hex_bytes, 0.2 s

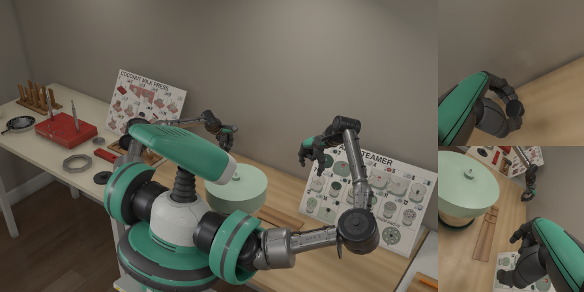R 280 922 1306, 0 100 -1, -61 1 79, 35, tips 15 12 125, 15 81 126, 6 44 74, -10 40 66, -21 39 60. L 9 1172 1811, 1 100 0, -46 0 -89, 27, tips 15 -25 124, 24 -67 126, 6 -68 125, -10 -41 56, -22 -41 51. Base. Camera 1234, -1 54 84, 100 2 0

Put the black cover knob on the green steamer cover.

800800800800800800A3380080080080080080080080080080080080080080080090096C6AE7F57FE77BDF08017E07EE7F58197F48008008008077F27FD800800800800800800
